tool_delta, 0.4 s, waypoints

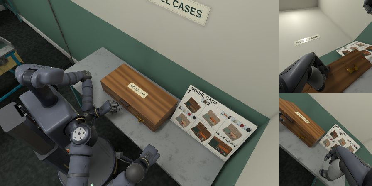R 51 920 273, 10 99 14, 56 -17 81, 17, tips 15 24 124, 15 69 125, 6 44 74, -10 41 66, -21 39 59. L -126 1025 607, 89 40 24, -38 92 -13, 0, tips 21 -44 80, 17 -47 124, 6 -44 74, -10 -40 67, -22 -39 60. Base. Camera 1122, 0 81 59, 100 0 0

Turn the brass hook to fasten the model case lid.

R500500500500500500499t500500500i500499500m500500500r500500500l500500500 L536516534490499551500t500500500i499499501m500501500r500500500l500500501 B500500500
